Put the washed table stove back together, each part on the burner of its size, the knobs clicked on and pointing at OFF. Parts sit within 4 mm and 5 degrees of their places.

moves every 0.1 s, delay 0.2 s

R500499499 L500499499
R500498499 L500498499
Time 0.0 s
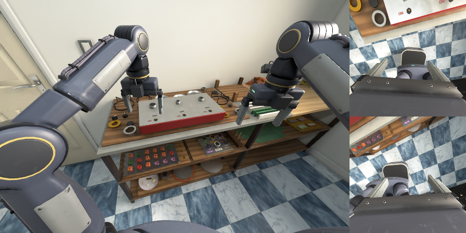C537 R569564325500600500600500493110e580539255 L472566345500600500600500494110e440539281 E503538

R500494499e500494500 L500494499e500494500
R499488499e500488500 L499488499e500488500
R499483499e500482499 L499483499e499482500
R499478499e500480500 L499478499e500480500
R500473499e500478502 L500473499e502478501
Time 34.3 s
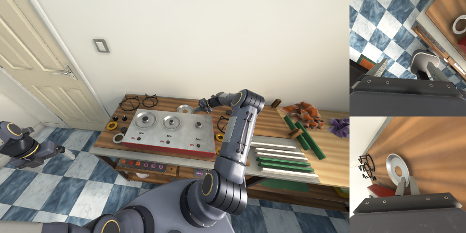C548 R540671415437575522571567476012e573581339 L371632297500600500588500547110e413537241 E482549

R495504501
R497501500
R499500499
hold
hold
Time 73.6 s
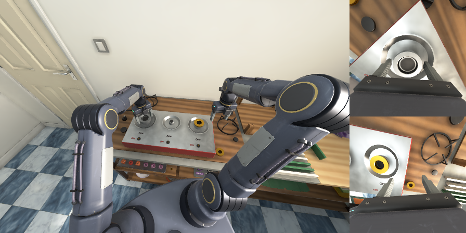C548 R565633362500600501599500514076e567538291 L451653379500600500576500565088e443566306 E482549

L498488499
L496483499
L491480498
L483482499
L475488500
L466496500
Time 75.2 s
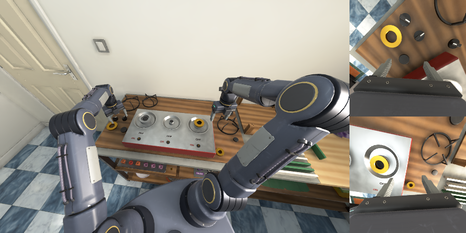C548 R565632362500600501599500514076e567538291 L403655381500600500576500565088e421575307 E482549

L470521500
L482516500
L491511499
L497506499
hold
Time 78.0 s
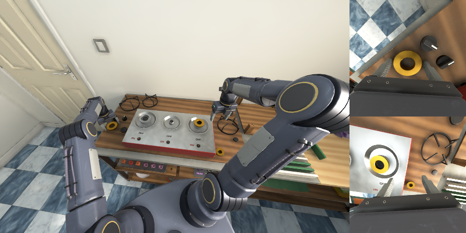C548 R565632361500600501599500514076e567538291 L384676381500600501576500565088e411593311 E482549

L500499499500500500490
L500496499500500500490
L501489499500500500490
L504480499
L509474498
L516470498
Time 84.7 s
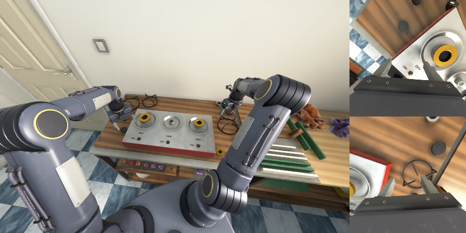C548 R589647388496600509595500531072e573552316 L427639354500600501580499560088e429546283 E482549

R533522537504493501500 L459495458499503500500
R532523537504493501500 L460495458499503500500
R528524532504494501500 L460495458500503500500
R520523523503496501500 L460495459500503500500
R511518513502497501500 L460495459499503500500
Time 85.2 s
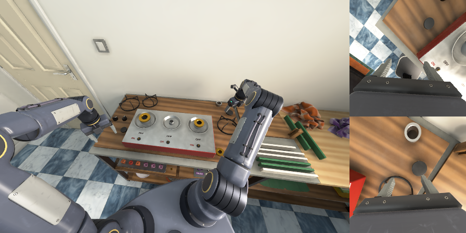C548 R607659409492599515590500544072e582576332 L406636333500600501583499556088e419540265 E482549

R505512506 L460496458499503500500
R502506502 L460496458500503500500
L461495460500503500500
L464495463
L472497470499502500500
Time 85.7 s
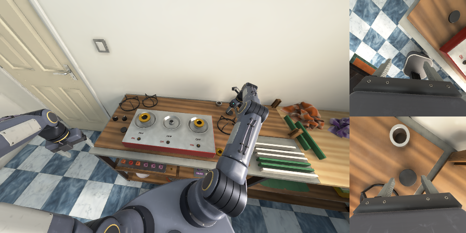C548 R613668416490598517588501548072e585593337 L385634312500600501586499551088e414537249 E482549

L480498479
L487498487
R499499499501500500500 L494499493
hold
hold
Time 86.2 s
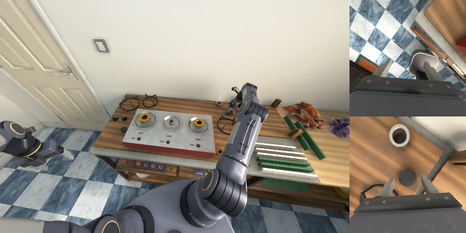C548 R613669416490598517588500548072e585593338 L371633298501600500588499548088e413537243 E482549

hold
hold
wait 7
R500504499
R500509500
R499512500
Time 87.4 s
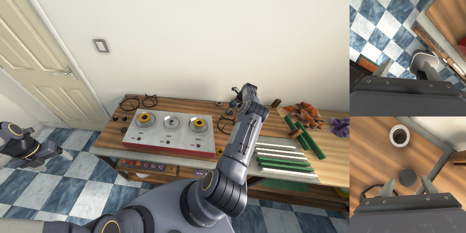C548 R613669416490598518588500548072e585593337 L371633297500600500588500548088e413537243 E482549

R499512499
R500508498
R500505498
hold
hold
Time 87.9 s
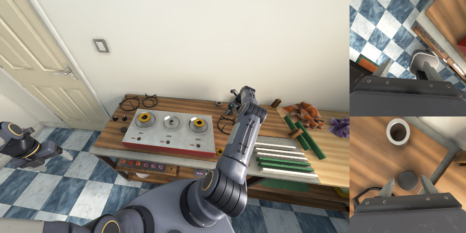C548 R613674416490598518588500548072e586596338 L371633297500600500588500548088e413537243 E482549

hold
R500499499500500500460
R500499499500500500460
R500499499500500500460
hold
hold
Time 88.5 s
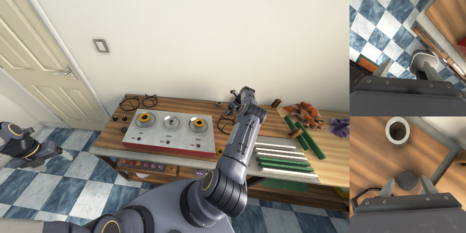C548 R613675416490598518588500548072e586596338 L371633297500600500588500548088e413537243 E482549

R499499499500500500460
R499498499500500500490
R499498499500500500490
R499497499501500500490
R499492499
R496486498
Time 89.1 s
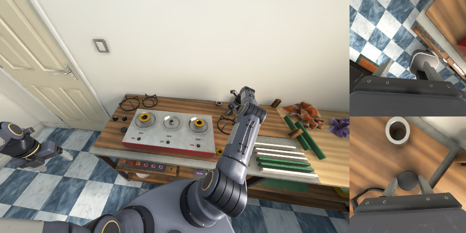C548 R613675416490598518588500548057e585597338 L371633297500600500588500548088e413537243 E482549

R488481496
R479478494500499499500
R466477492500497500500 L499500499
R457477489500496500500
R452479488500496500500
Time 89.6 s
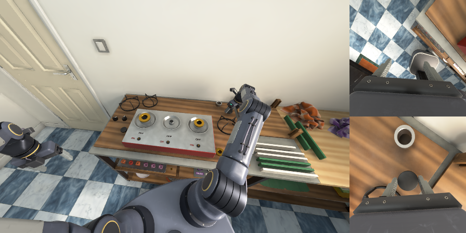C548 R608669415490598518588500548057e584587336 L371633297500600500588500548088e413537243 E482549

R449480487500496500500
R449482487499497500500
R448483487499497500500
R449484487500496500500
R449484487500496500500
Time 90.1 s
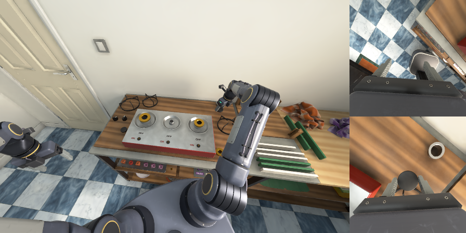C548 R583659410489598518584499554057e575567330 L371633298500600500588500548088e413537243 E482549

R448484487500496501500
R449486488500496501500
R448486487500496500500
R447486487500496500500
R448487487500496500500
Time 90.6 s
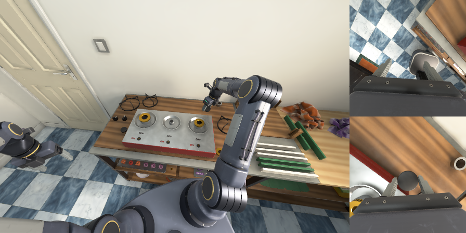C548 R556651404488598517580500560057e565556325 L371633298500600500588500548088e413537243 E482549

R449487488500496500500
R447487487500496500500
R448488487500496501500
R448487487500496501500
R449488487500496500500
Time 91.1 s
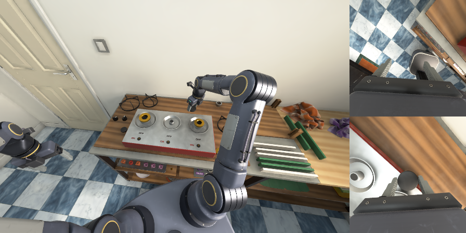C548 R528645397487598516576499565057e555550321 L371633298500600500588500548088e413537243 E482549

R448489487500496500500
R449489488500496500500
R449489488500496501500
R448490487500496501500
R447491487500496500500
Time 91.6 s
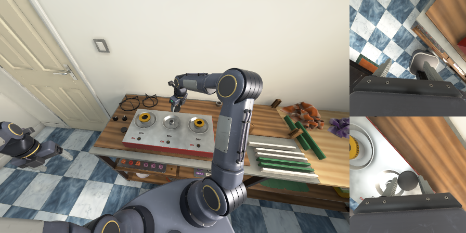C548 R500639391486598515571499571057e544548321 L371633298500600500588500548088e413537243 E482549

R449492487500496500500
R448493487500496500500
R449494487500496501500
R454497488500497501500
R459500490500497500500
